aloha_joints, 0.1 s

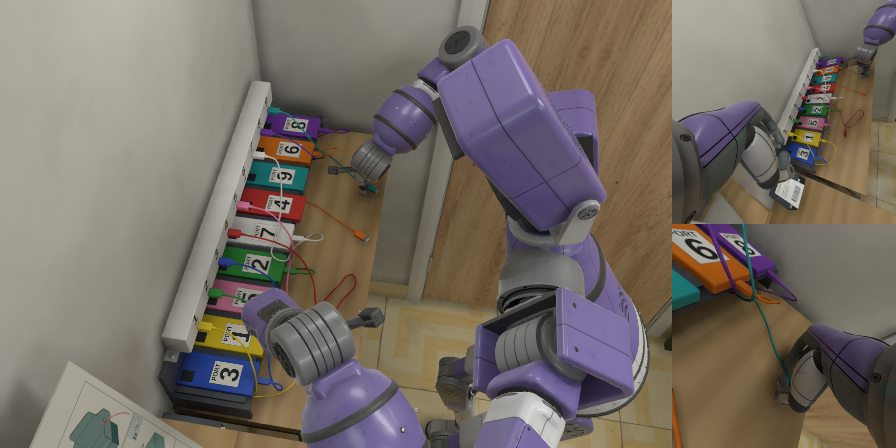R joints 89 69 -109 116 44 -88 145, 359 -378 858, -1 6 -100, 10 -99 -6, 5, tips 18 33 107, 18 61 108, 6 44 75, -10 40 66. L joints 139 74 -85 115 113 -80 2, 391 233 1265, 0 0 -100, -71 70 0, 5, tips 17 -32 106, 18 -62 108, 6 -43 74, -10 -41 66. Torso joints 490. Base. Camera 256 595 2078, 10 -57 -82, -98 -17 0
[2.422, 1.296, -1.490, 2.013, 1.967, -1.390, 0.042, 0.05, 0.017, -0.032, 0.106, 0.018, -0.062, 0.108, 0.006, -0.043, 0.074, -0.010, -0.041, 0.066, 1.557, 1.199, -1.897, 2.022, 0.774, -1.540, 2.528, 0.05, 0.018, 0.033, 0.107, 0.018, 0.061, 0.108, 0.006, 0.044, 0.075, -0.010, 0.040, 0.066, 0.490, 0.000, 0.000, 0.000]

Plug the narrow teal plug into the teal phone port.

[2.422, 1.296, -1.490, 2.014, 1.967, -1.390, 0.042, 0.05, 0.018, -0.032, 0.107, 0.017, -0.061, 0.107, 0.006, -0.043, 0.074, -0.010, -0.041, 0.066, 1.582, 1.232, -1.886, 2.062, 0.771, -1.553, 2.476, 0.05, 0.018, 0.033, 0.106, 0.018, 0.061, 0.108, 0.006, 0.044, 0.074, -0.010, 0.040, 0.066, 0.490, 0.000, 0.000, 0.000]
